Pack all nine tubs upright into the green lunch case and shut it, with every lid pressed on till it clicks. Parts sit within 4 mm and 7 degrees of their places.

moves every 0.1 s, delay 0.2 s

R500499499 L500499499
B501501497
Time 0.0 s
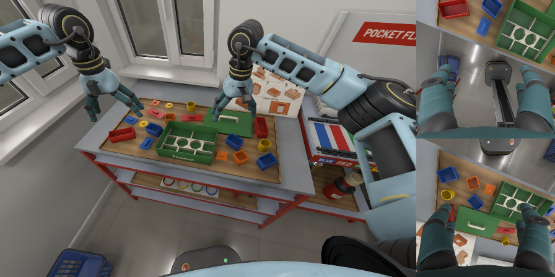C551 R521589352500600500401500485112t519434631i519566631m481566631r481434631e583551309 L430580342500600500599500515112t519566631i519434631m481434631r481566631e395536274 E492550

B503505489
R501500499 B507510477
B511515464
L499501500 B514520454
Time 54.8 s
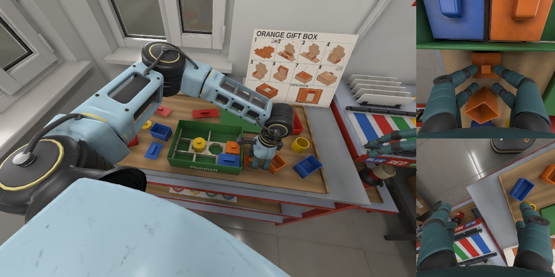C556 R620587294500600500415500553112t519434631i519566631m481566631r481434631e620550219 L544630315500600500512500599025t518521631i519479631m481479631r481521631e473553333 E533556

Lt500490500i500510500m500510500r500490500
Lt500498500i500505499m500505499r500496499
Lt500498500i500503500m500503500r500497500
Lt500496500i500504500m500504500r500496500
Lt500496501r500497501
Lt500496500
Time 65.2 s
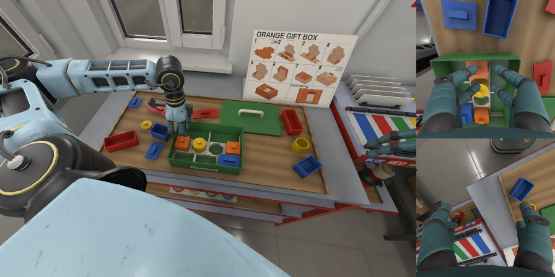C556 R621587294500600500415500553112t519434631i519566631m481566631r481434631e620550220 L473612342500600498520502598025t518520631i519480631m481482630r481518630e401551314 E533556

L450512566502512500500
L451513565502512500500
L453512562502511500500
L457511556502510500500
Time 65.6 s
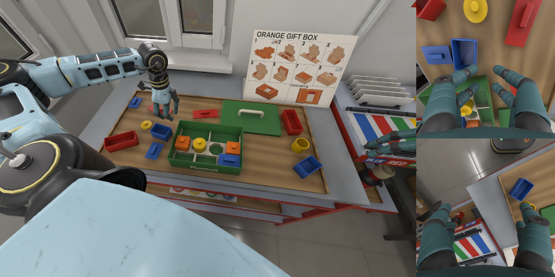C556 R621587294500600500415500553112t519434631i519566631m481566631r481434631e620550219 L457615363500600498533502594025t518520631i519480631m481481631r481520631e401552313 E533556

L466509544503508500500
L476506531503506501500
L486503517
hold
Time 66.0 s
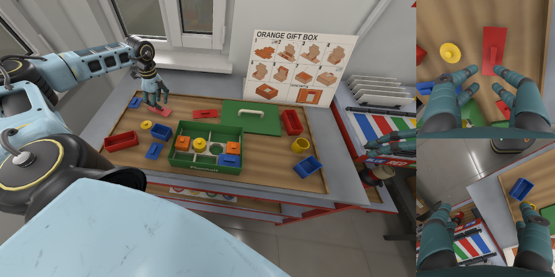C556 R621587294500600500415500553112t519434631i519566631m481566631r481434631e620550219 L444619380501600498543501590025t518520631i519480631m481481631r481520631e404552316 E533556

hold
Le503496503
L500500499500500500500
hold
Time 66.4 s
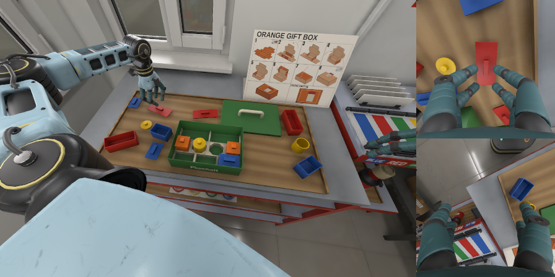C556 R621587294500600500415500553112t519434631i519566631m481566631r481434631e620550219 L441619384500600500545500590025t518520631i519480631m481481631r481520631e405552317 E533556

hold
L500499499
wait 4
L501505499
L501512499
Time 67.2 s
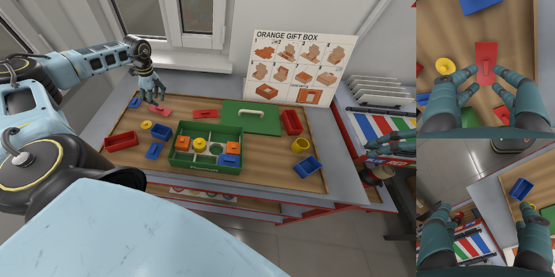C556 R621587294500600500415500553112t519434631i519566631m481566631r481434631e620550219 L441620384500600500545500590025t518520631i519480631m481481631r481520631e405552317 E533556

L501520498
L500525498
L500525498
L500522498
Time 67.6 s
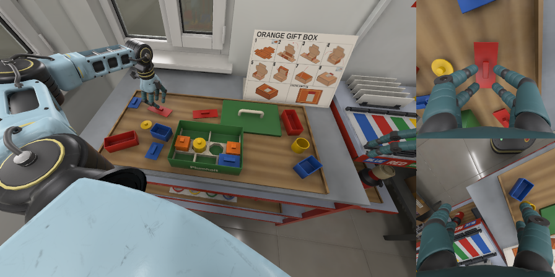C556 R621587294500600500415500553112t519434631i519566631m481566631r481434631e620550219 L442625384500600500545500590025t518520631i519480631m481481631r481520631e406553318 E533556

L500514499
hold
hold
hold
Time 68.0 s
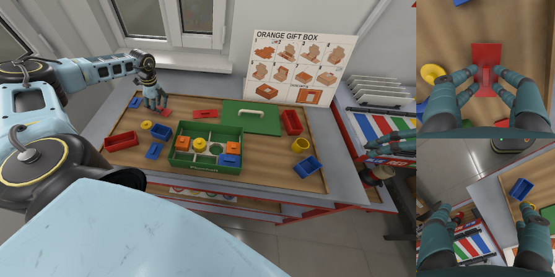C556 R621587294500600500415500553112t519434631i519566631m481566631r481434631e620550219 L441631383500600500545500589025t518520631i519480631m481481631r481520631e407554319 E533556

Lm500499500
hold
Lt500496500i500505500m500504500r500496500
hold
Li500505500r500496500
Lt500496501i500505500m500504501r500496501
Li500505500m500504501r500496501
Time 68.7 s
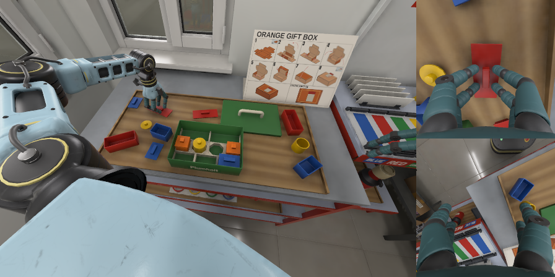C556 R621587294500600500415500553112t519434631i519566631m481566631r481434631e620550219 L441631384500600500545500590018t518517631i519483631m481483631r481517631e407554319 E533556

Lt500496500i500505500m500504500r500495500
Lt500498499i500502499m500502499r500498499
Lt500494497i500509496m500509496r500490496
Lt500489495i500517492m500517492r500483492
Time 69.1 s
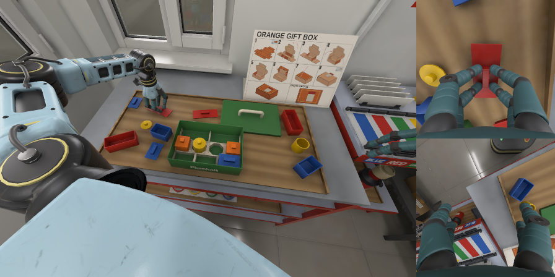C556 R621587294500600500415500553112t519434631i519566631m481566631r481434631e620550219 L441631384500600500545500590011t518514631i519487631m481487631r481514631e407554319 E533556

Lt500487494i500521490m500521490r500479490
L500495499
L500488499r500481491
L499476496500499500500m500519491
L496461491500496500500
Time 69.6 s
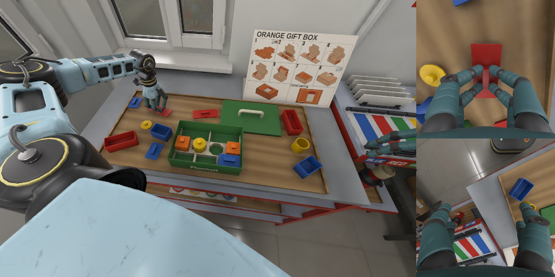C556 R621587294500600500415500553112t519434631i519566631m481566631r481434631e620550219 L441630383500600500545500590008t518512630i519489630m481488630r481512631e406554318 E533556

L489458478500487500500
L478467459500475500500
L469480442500465500500
L464490432500459500500e461502436
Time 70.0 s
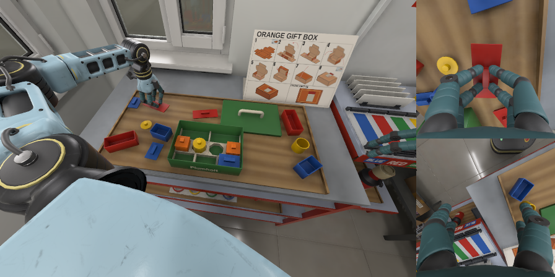C556 R621587294500600500415500553112t519434631i519566631m481566631r481434631e620550219 L437618376500600500529500596008t518512630i519489630m481488630r481512631e400552312 E533556

L463496430499457500500e465504432
L465498433499459500500
L471499443498465500500
L479500457498474500500
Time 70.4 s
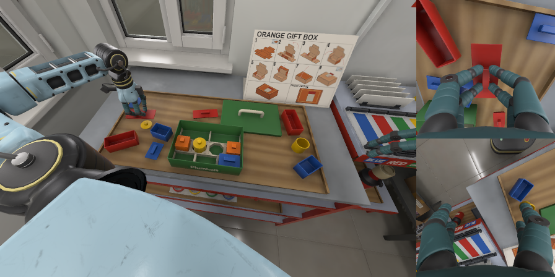C556 R621587294500600500415500553112t519434631i519566631m481566631r481434631e620550220 L426616355500600501483499599008t518512630i519489630m481488630r481512631e388553291 E533556

L487500473499483500500
L493500486
hold
hold
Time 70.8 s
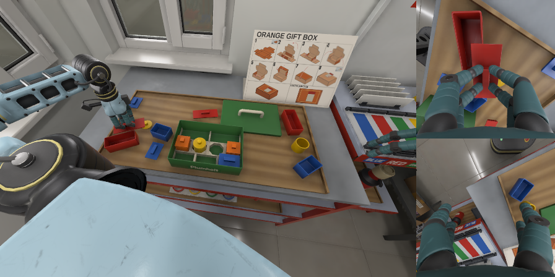C556 R621587294500600500415500553112t519434631i519566631m481566631r481434631e620550220 L421616346500600501465499594008t518512630i519489630m481488630r481512631e385552279 E533556

L500499498
hold
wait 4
L496500494
L491500488
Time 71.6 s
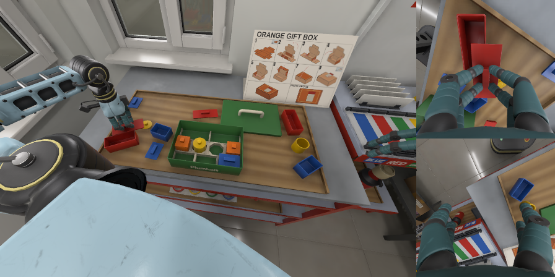C556 R621587294500600500415500553112t519434631i519566631m481566631r481434631e620550220 L421616346500600500465500594008t518512630i519489630m481488630r481512631e385552278 E533556

L485501480
L481502476500499500500e498501471
L482503477
L486504482
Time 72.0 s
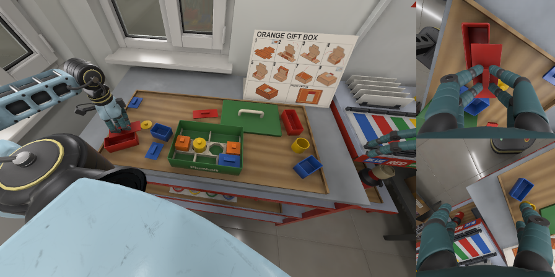C556 R621587294500600500415500553112t519434631i519566631m481566631r481434631e620550220 L416617340500600500464499593008t518512630i519489630m481488630r481512631e385552272 E533556

L491506488
L495509492
L497512495
L499514497
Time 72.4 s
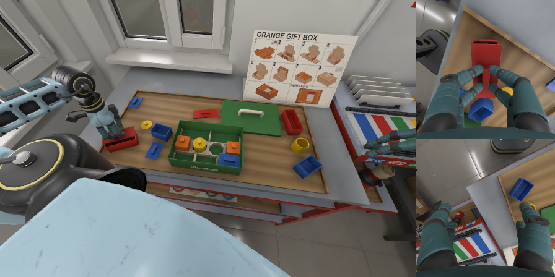C556 R621587294500600500415500553112t519434631i519566631m481566631r481434631e620550220 L414619336500600500464500593008t518512630i519489630m481488630r481512631e385552266 E533556

L499514498
L500513499
L500509499
hold
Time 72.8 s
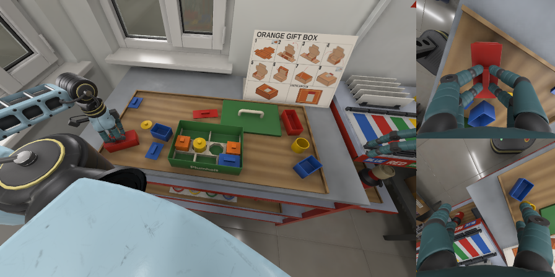C556 R621587294500600500415500553112t519434631i519566631m481566631r481434631e620550220 L413622336500600500464499593008t518512630i519489630m481488630r481512630e384552267 E533556

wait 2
L500501499
L500493499e500504497
L500475499
L503457500500501500500
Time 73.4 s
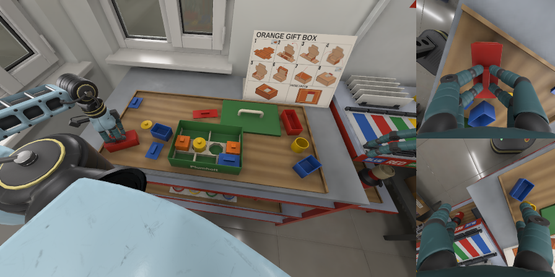C556 R621587294500600500415500553112t519434631i519566631m481566631r481434631e620550220 L413622336500600500464500593008t518513630i519489630m481489630r481512630e384552267 E533556

L519447501500504500500
L538450502500507500500e500499522
L557463505500511500500e501499538
L569476508500513500500e505502552
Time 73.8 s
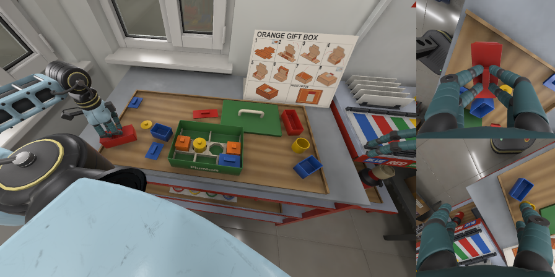C556 R621587294500600500415500553112t519434631i519566631m481566631r481434631e621550220 L416610336500600500466500594008t518512630i519489630m481489630r481512630e385551268 E533556

L575486509500515500500
L577491508500515499500
L578493507500516499500
L579494507500516499500
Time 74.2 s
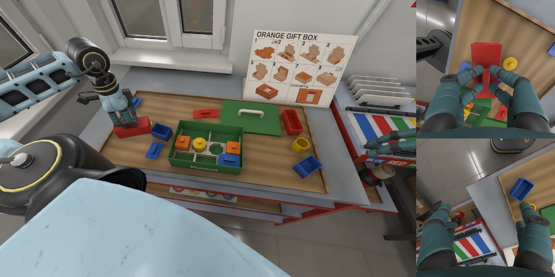C556 R621587294500600500415500553112t519434631i519566631m481566631r481434631e620550220 L438602339499600500480499598008t518512630i519489630m481489630r481512630e387551286 E533556

L579494507500516499500
L578495507500515499500
L574498507500514499500
L567501506500513499500
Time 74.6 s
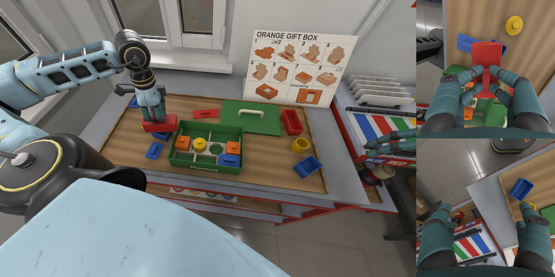C556 R621587294500600500415500553112t519434631i519566631m481566631r481434631e620550220 L466600343499600500499500600008t518512630i519489630m481489630r481512630e398550309 E533556

L550505504500510499500
L533508502
L517507500501503499500
hold
